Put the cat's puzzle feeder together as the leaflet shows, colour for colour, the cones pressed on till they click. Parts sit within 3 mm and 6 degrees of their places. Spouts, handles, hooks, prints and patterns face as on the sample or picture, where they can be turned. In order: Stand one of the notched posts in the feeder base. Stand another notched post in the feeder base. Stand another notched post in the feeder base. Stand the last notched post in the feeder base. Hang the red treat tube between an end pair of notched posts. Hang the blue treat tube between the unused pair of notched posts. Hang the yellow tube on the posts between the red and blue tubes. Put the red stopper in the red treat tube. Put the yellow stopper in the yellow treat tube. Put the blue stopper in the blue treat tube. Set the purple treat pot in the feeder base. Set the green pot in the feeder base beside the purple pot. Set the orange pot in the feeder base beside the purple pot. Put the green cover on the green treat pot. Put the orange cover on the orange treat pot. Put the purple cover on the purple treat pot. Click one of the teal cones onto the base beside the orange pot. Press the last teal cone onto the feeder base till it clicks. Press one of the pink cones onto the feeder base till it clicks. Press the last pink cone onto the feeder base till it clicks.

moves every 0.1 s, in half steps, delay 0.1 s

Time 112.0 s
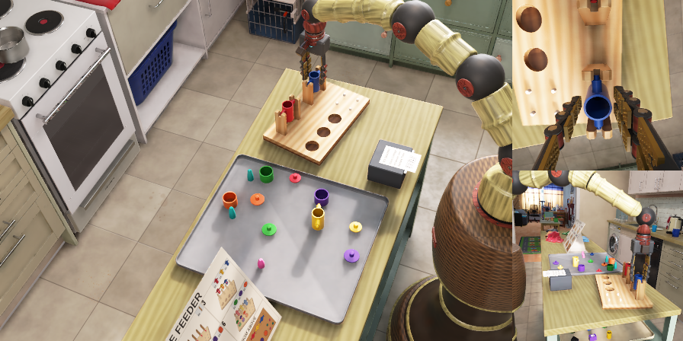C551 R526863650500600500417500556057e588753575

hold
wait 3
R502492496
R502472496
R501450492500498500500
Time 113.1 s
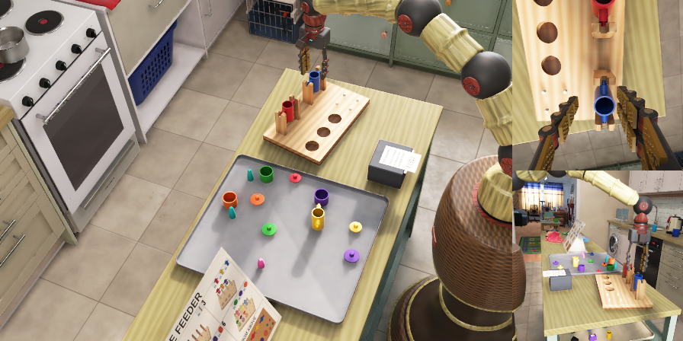C551 R525849640499600501416499554058e590739566

R497488385
R495496387498496500500
R497502387498496500500
R497502385498496500500
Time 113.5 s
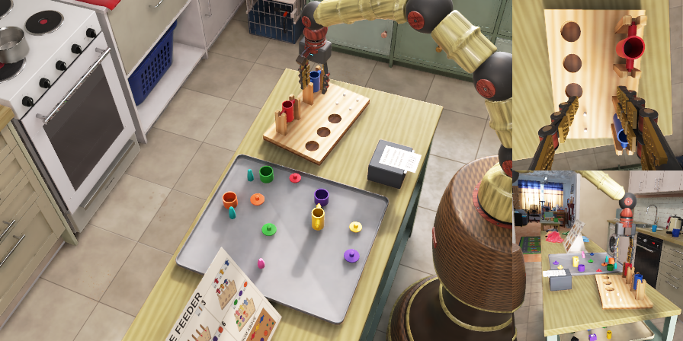C551 R525849617500600501415499552058e592728554

R497504385
R497506385498496500500
R497508385
R497510385498496498500
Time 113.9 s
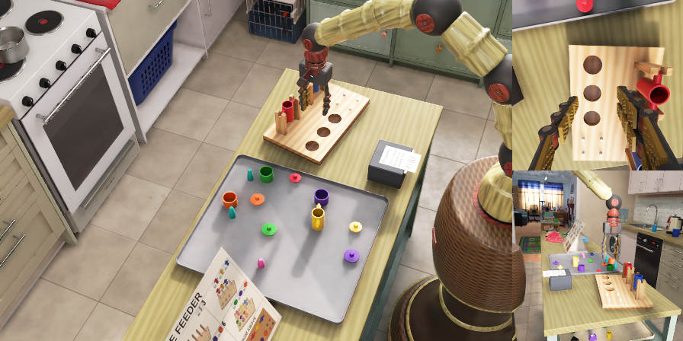C551 R524851594500600500413500550058e593721542

R497510387500496500500
R497512387500496500500
R499510387498496500500
R499512385
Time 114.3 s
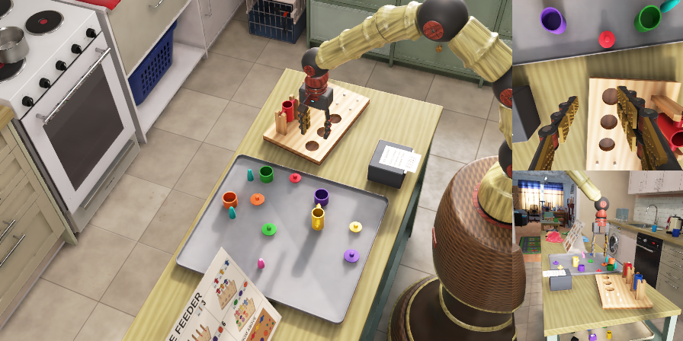C551 R524854571500600501412500547058e593717531

R497512387498496500500
R497514387
R497516387498496500500
R497516387498496500500
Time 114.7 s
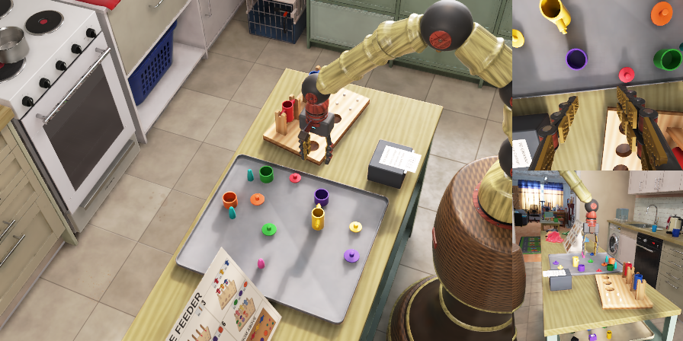C551 R523857548501600501411500545058e593715521

R497516387
R497518389498496500500
R497518393
R498520403498496502500
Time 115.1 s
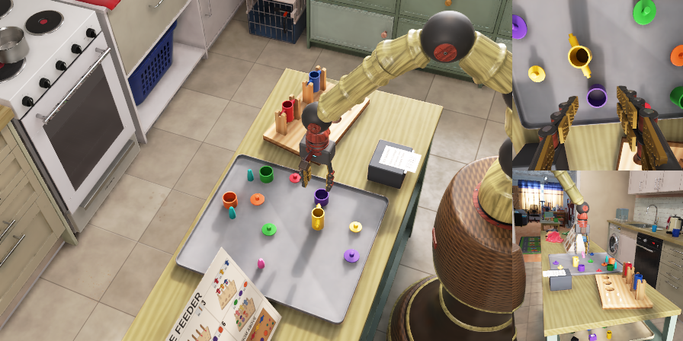C551 R523861526501600501410501543058e591715511

R499520426
R501518452
R500510478
hold
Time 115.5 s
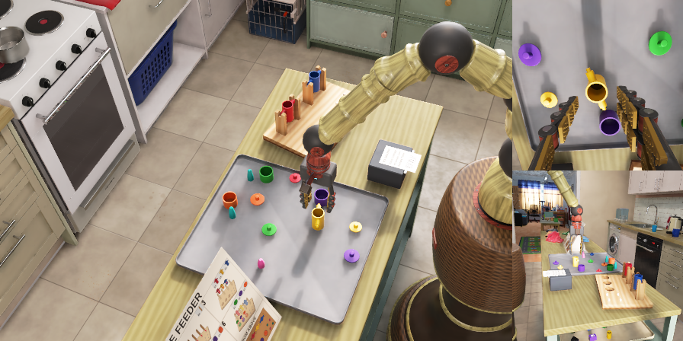C551 R522865514500600501409500542058e589716506

hold
hold
hold
hold
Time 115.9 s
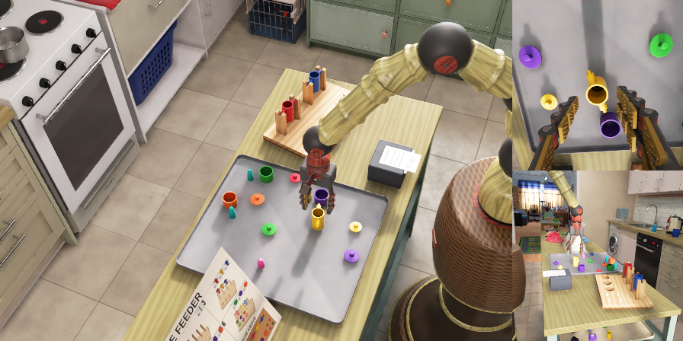C551 R522865514500600500409500542058e589716506

R502498502
R502498504
hold
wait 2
R504512496
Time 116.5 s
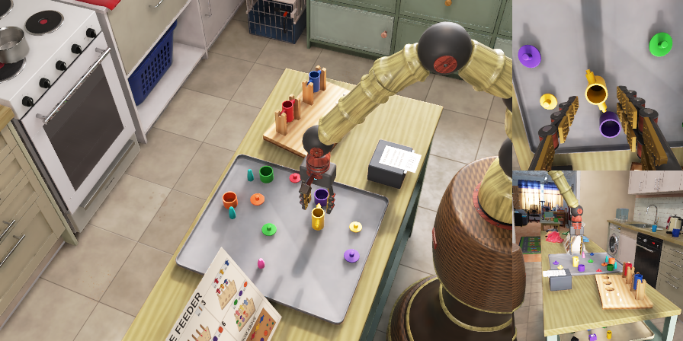C551 R522866515500600500409500542058e589716506

R505530492500502500500
R505542492
R500542498
R502534500
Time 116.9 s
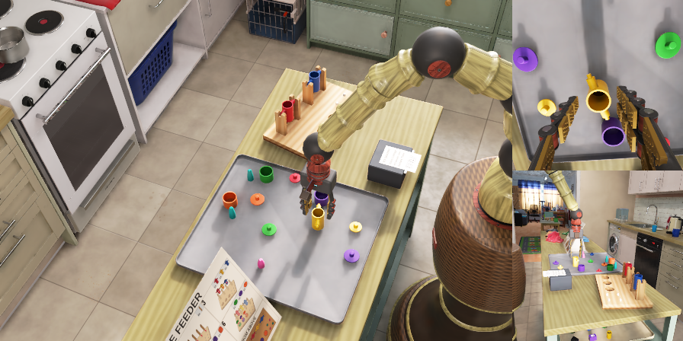C551 R523873513501600500410501543058e585721506

R502522502
R504510502
hold
hold
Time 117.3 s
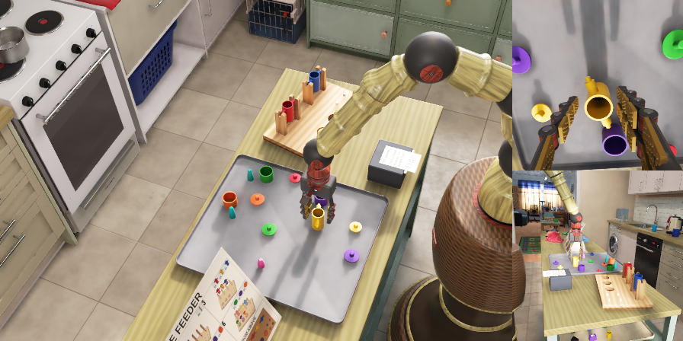C551 R523877514500600500410500543058e583723506

hold
R500496500500500500474
hold
hold
hold
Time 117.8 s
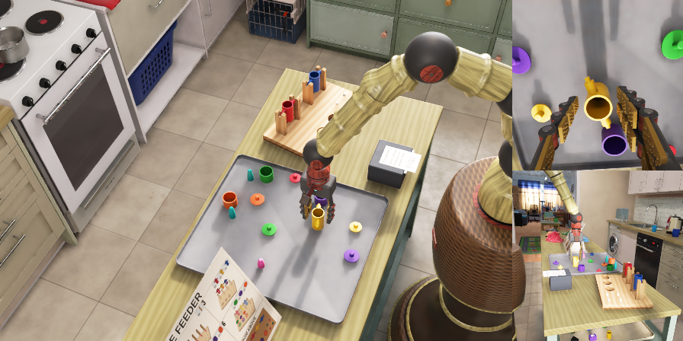C551 R522877514501600500410500543058e583723506

hold
hold
hold
hold
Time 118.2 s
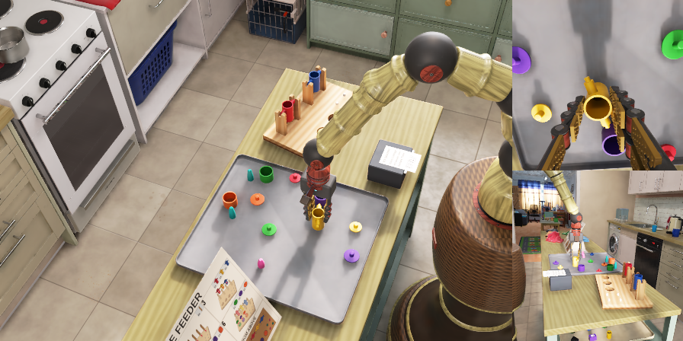C551 R522877514501600500410500543037e583723506

hold
R502498500500500500494
hold
hold
hold
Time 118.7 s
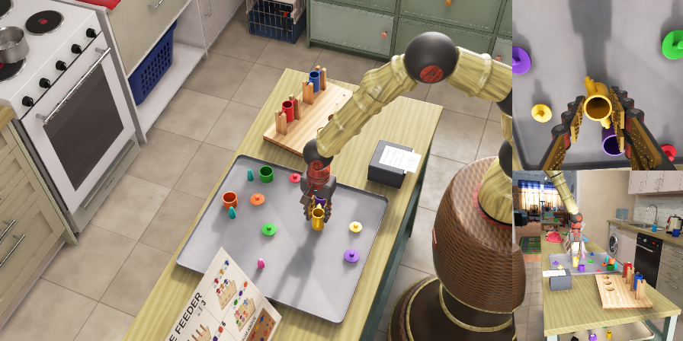C551 R522877513501600500410501543036e583723506

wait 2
R503476508
R502454520500502500500
R498430544500506502500
R498424564498508500500
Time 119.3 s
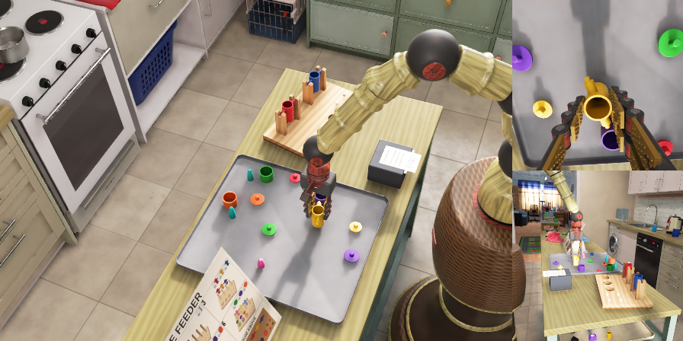C551 R522871516500600500410500544036e587718508

R496422582498510500500
R495428592498510500500
R494432596498512500500
R496438598498512500500
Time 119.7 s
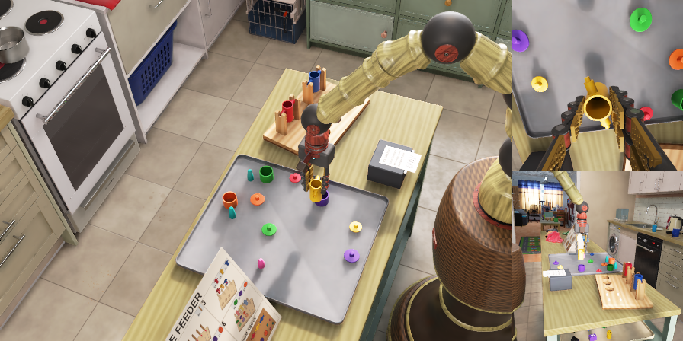C551 R521856533500600498413501550036e593713515

R498442598500510500500
R496446600500510500500
R496448602500510500500
R496452604500512500500
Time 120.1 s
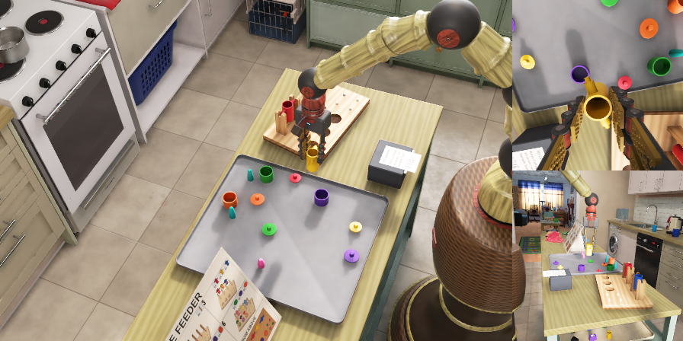C551 R520845553499600496418502557036e596712523

R496456604500512500500
R495458606500510502500
R495462606498510502500
R495466608498510502500
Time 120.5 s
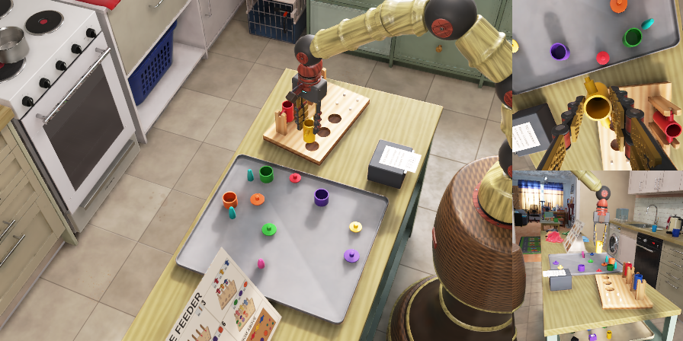C551 R518837575498600495422502563036e596714533

R495472608500512500500
R495478608500512500500
R495484608500510502500
R497494610500510502500
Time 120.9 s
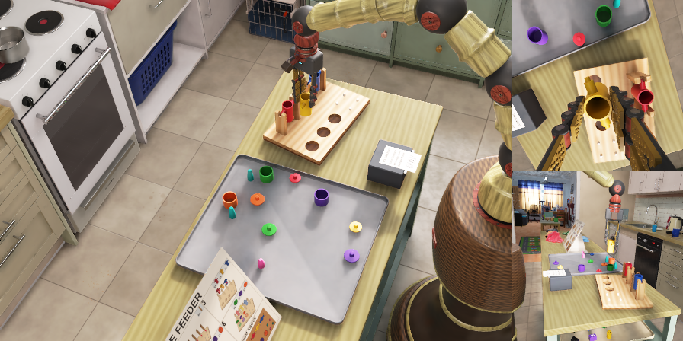C551 R516832597498600493427503569036e592720545

R495506610502510502500
R495520606500512502500
R496540596500512502500
R498560584500512502500
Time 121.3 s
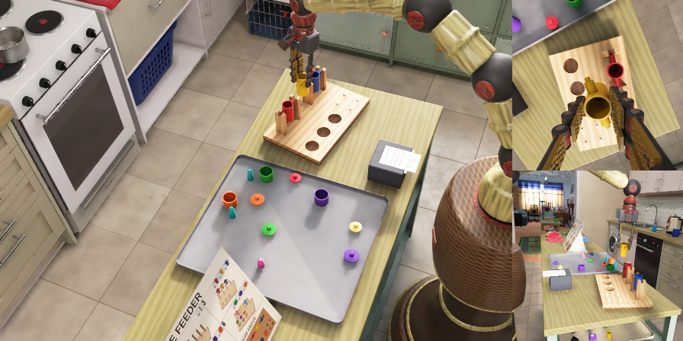C551 R515834620497600492433504574036e588733559

R498578562502510502500
R500584540502508502500
R500570516502508502500
R502550502
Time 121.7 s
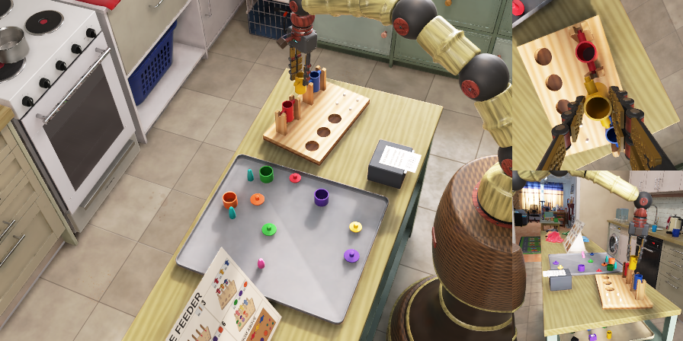C551 R514851632496600491438504578036e585745567

R502522498
R502506496500500502500
hold
hold
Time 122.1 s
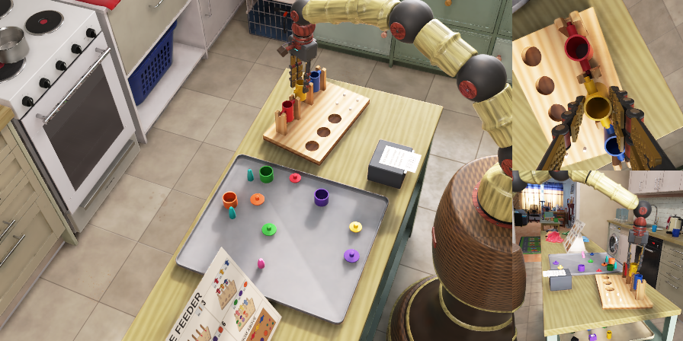C551 R514856633494599492439503579036e585746568

hold
hold
R502494496
R503494494
hold
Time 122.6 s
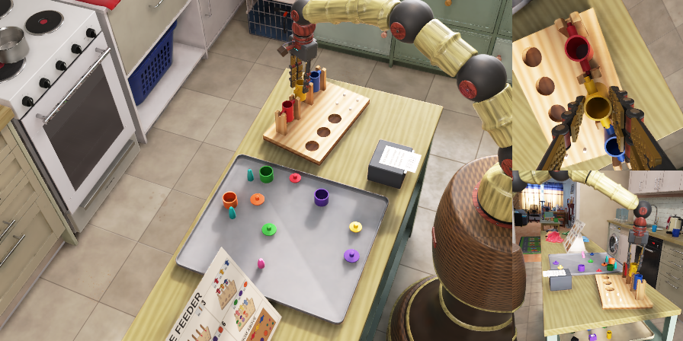C551 R514856633494599491439503579036e585746568

hold
hold
R502506496
R502516496500502502500
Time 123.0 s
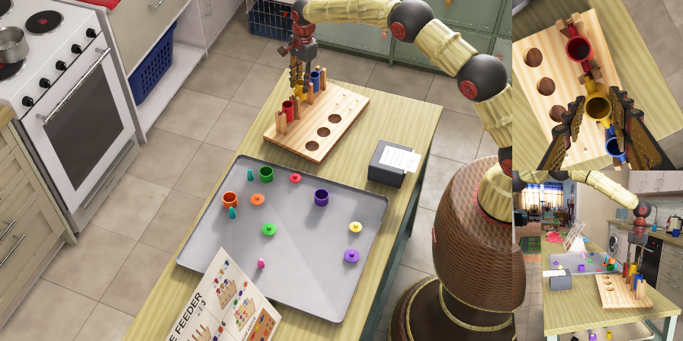C551 R514856632494599491439503579036e585746568

R502520496
R502514498
R504506500
R506500501
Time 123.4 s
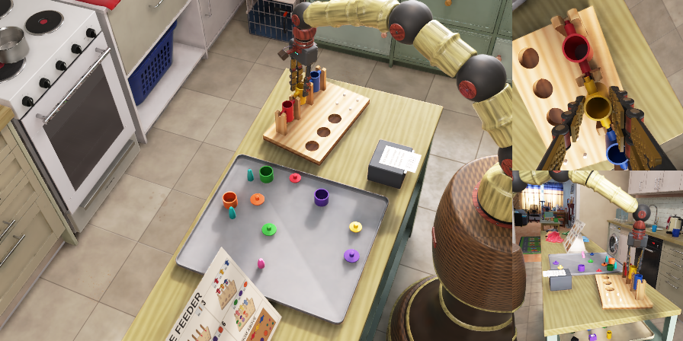C551 R514860632494599491440503580036e584748568

R506496503
R506496503502500500500
R506498503504500496500
R504498498509500495500
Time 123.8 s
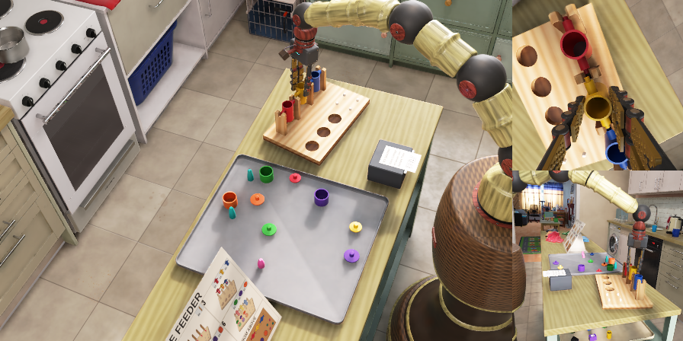C551 R515860633494600492440503580036e585748569

R500500496511500493500
R500498496513500493500
R502496498509500495500
R502494498
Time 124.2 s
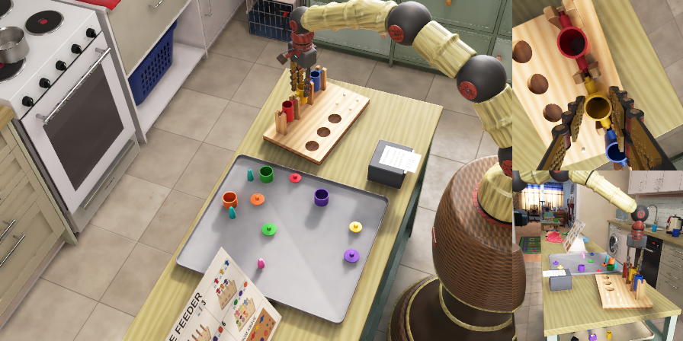C551 R514861633499600500440499580036e583747566

hold
hold
R500502496
R501508494500500498500
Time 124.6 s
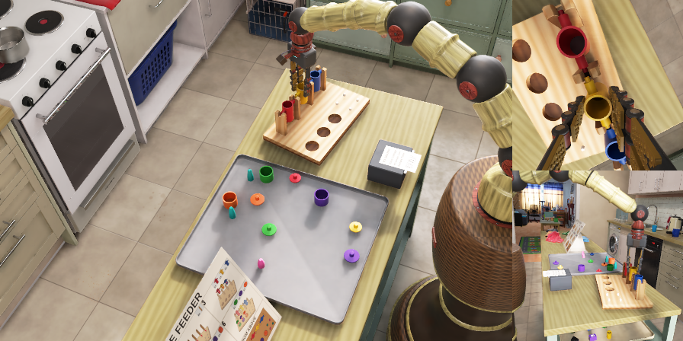C551 R514861633499600500440499580036e583747566

R501510494
R500508498
R502502498
hold
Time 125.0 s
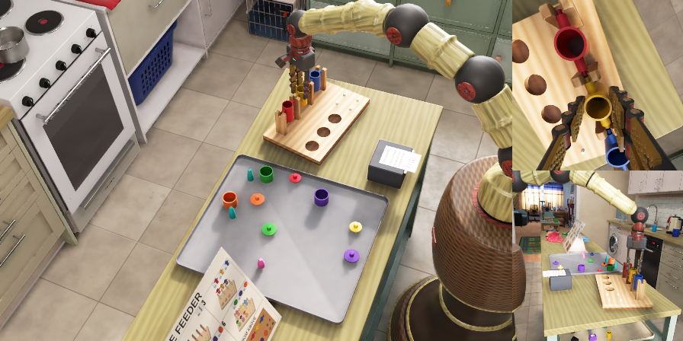C551 R514863633500600500440500580036e582749566

hold
hold
R502500498500500500520
hold
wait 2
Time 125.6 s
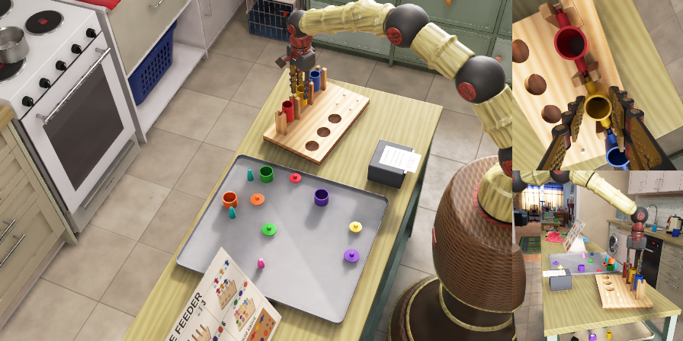C551 R514863633500600500440500580037e582749566

hold
hold
R502492496
hold
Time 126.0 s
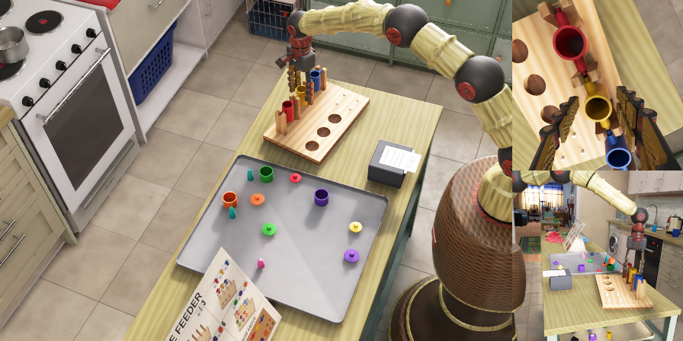C551 R514864633500600500440500580056e582749566

hold
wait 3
R502492498
R502472496500498500500
R503448492500494500500
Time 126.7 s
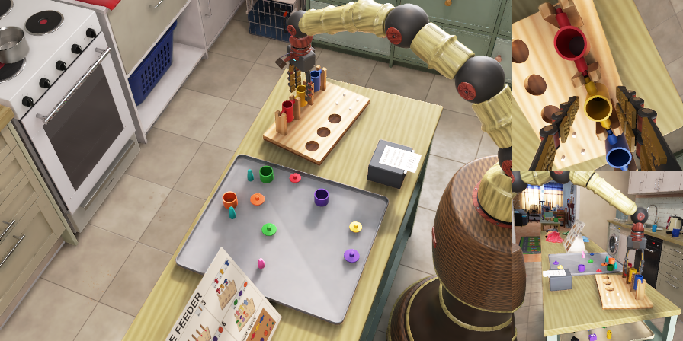C551 R514863633500600500440500580056e582748566

R499424474500486502500
R495418447500478500500
R490440417500472500500
R489474394500470498500
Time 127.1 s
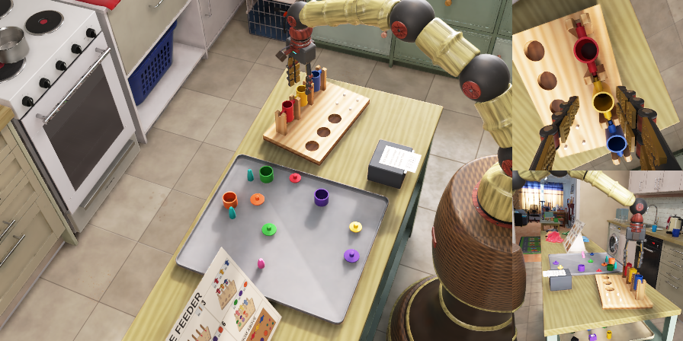C551 R513849626499600500431500573056e585737558

R488502384500470498500
R488512384500470500500
R488520384498470500500
R490524384498470500500
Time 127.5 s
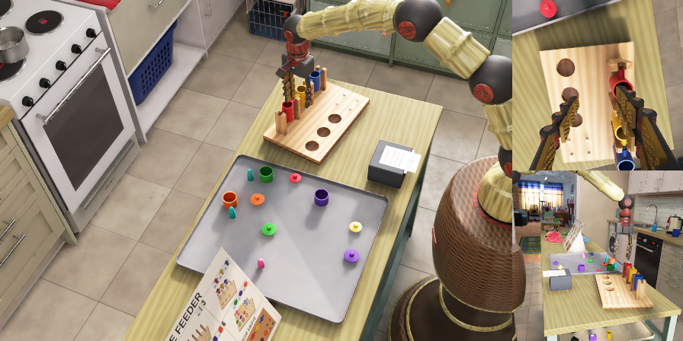C551 R511850603500600500417499556056e584729546

R489528386498470500500
R489532386500470500500
R489536388500470500500
R489542392498470500500
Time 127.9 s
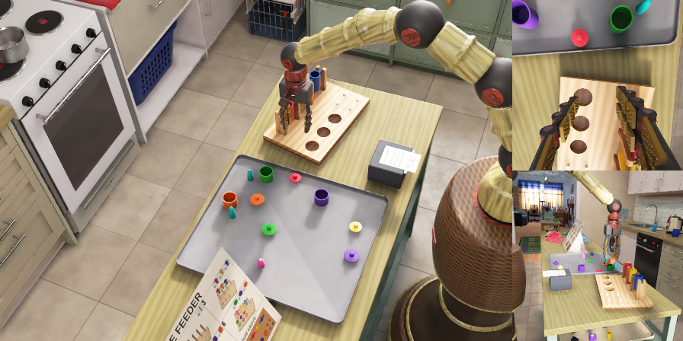C551 R508857580500600501407500537056e582727536

R490550402498472500500
R492556417498474500500
R496552441500480500500
R499542468500486500500
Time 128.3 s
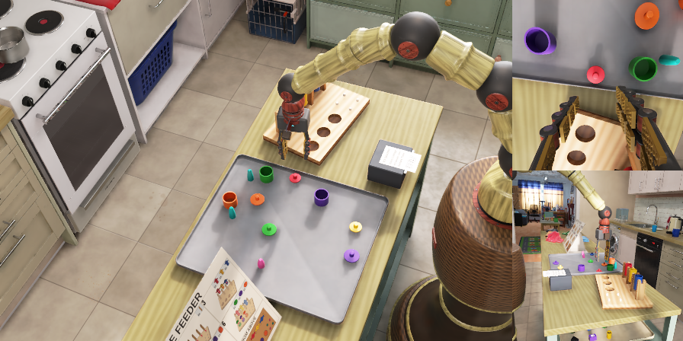C551 R506868562501600500402501518056e577730530

R499522488500492502500
R502506498
hold
hold
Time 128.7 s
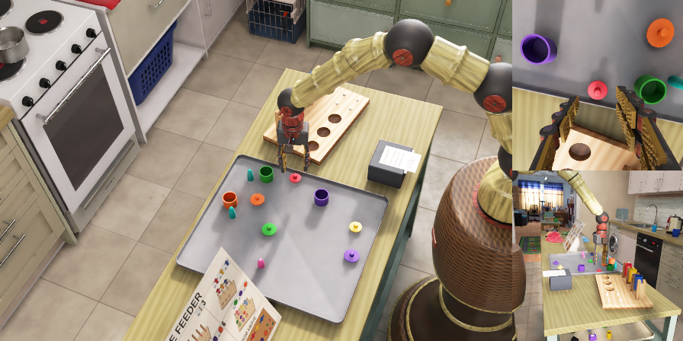C551 R506873559500600500401500513056e576731530

hold
hold
hold
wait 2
R502514498500500500474
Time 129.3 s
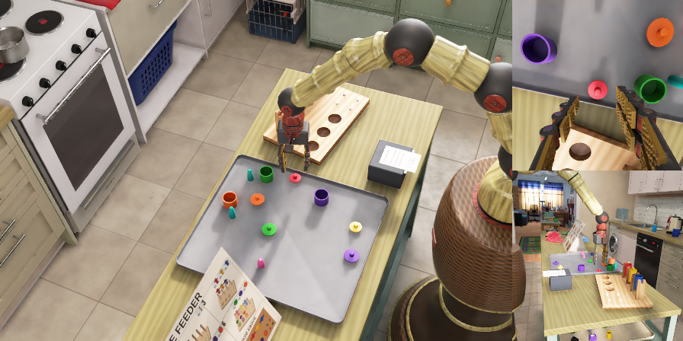C551 R506873559500600500401500514056e576731530

R502532496
R502544496
R500538496
R504532496
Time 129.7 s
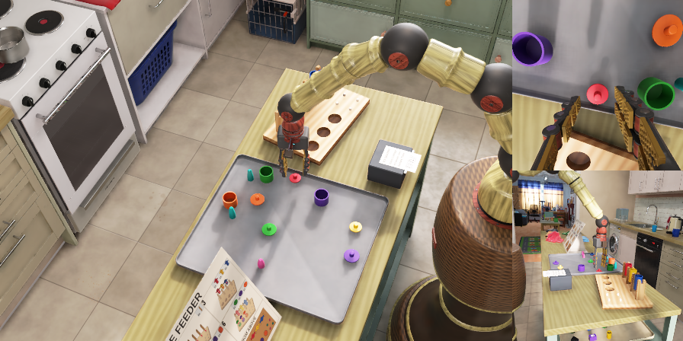C551 R506881559501600500401501514044e573736531

R504520498
R504510498
hold
hold
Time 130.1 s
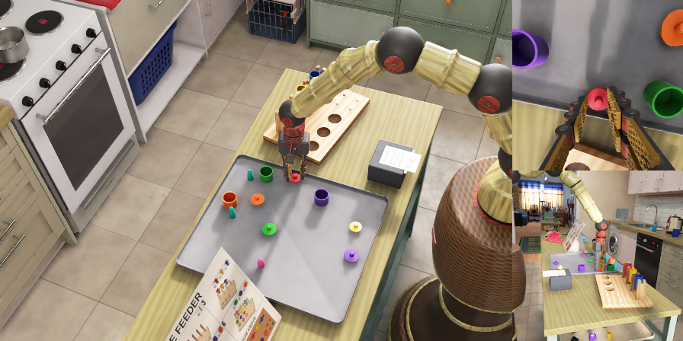C551 R506884559500600500401500514030e572738531

hold
R500496498500500500470
hold
hold
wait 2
